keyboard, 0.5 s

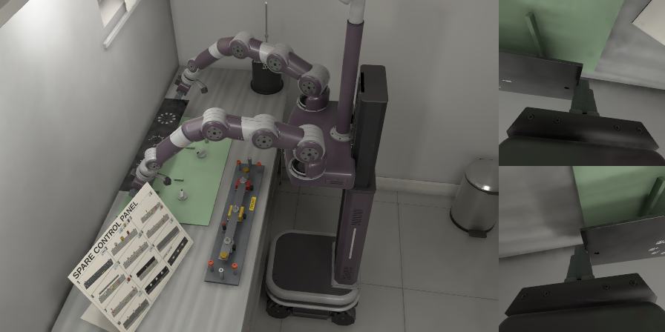R -378 1379 1906, -50 86 11, -19 2 -98, 0. L -486 1381 1304, -51 86 8, -17 -1 -98, 0. Base. Camera 2309, -2 69 72, 100 3 0

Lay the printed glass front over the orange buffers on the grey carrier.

R> a1 L> a1 B -3 0 0.0
